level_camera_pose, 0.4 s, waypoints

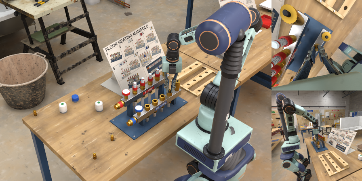R 177 1124 1438, -1 100 1, 100 1 -1, 13. Base. Camera 1253, 0 62 78, 100 0 0
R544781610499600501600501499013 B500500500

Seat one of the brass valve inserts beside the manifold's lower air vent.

R544781610499600501600501499028
